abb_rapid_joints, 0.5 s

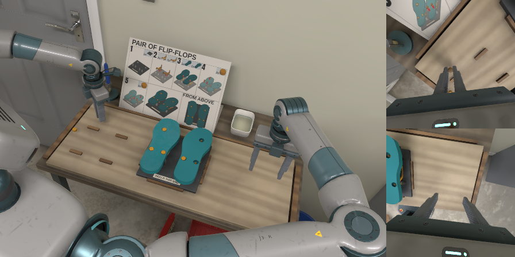R joints 109 61 -105 102 -81 89 -148, 579 -414 166, 0 0 -100, 12 -99 0, 80. L joints 100 43 -111 104 -87 74 30, 601 243 56, 1 0 -100, -49 -87 0, 15. Torso joints 643. Base. Camera -87 -398 978, 64 24 -73, 43 -90 9
T_ROB_R: MoveAbsJ [108.9,61.4,-105.4,101.9,-81.3,89.4,-147.9], vmax, fine, tool0;
T_ROB_R: g_MoveTo 79.5;
T_ROB_L: MoveAbsJ [99.8,42.9,-110.7,104.3,-86.8,74.3,30.4], vmax, fine, tool0;
T_ROB_L: g_MoveTo 15.0;
Set_torso [643.3];
Set_base [0.0,0.0,0.0];

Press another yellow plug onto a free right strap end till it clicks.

T_ROB_L: MoveAbsJ [103.6,31.1,-107.5,100.1,-80.5,77.7,36.9], vmax, fine, tool0;
T_ROB_L: g_MoveTo 0.0;
Set_base [-0.1,0.1,0.0];
